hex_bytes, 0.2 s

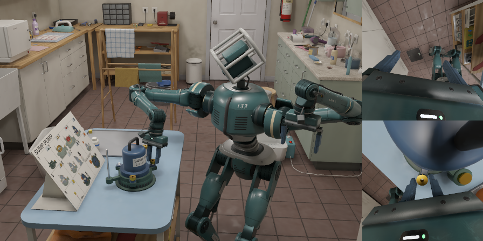R -129 842 1537, -10 98 -17, -85 0 52, 33. L 424 606 1215, 0 100 1, -80 0 59, 110. Base. Camera 924, 0 39 92, 100 0 0

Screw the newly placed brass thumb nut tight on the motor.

80480980187E8075CFD75800800800800800800000800800800
